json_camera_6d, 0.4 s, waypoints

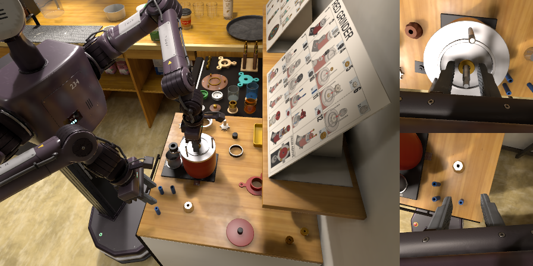R -142 177 729, 42 55 72, 14 75 -65, 43. L -10 41 900, 7 64 76, -16 76 -63, 35. Base. Camera 856, -7 -65 -76
{"right": {"position": [-0.142, 0.177, 0.729], "rotation": [0.896, -0.378, -0.235, 0.145, 0.747, -0.649], "gripper": 0.043}, "left": {"position": [-0.010, 0.041, 0.900], "rotation": [0.984, 0.079, -0.157, -0.162, 0.761, -0.628], "gripper": 0.035}, "base": [0.000, 0.000, 0.000]}

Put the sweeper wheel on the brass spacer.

{"right": {"position": [-0.142, 0.177, 0.729], "rotation": [0.896, -0.378, -0.235, 0.145, 0.746, -0.650], "gripper": 0.043}, "left": {"position": [-0.018, 0.003, 0.863], "rotation": [0.984, 0.079, -0.158, -0.162, 0.758, -0.632], "gripper": 0.075}, "base": [0.000, 0.000, 0.000]}
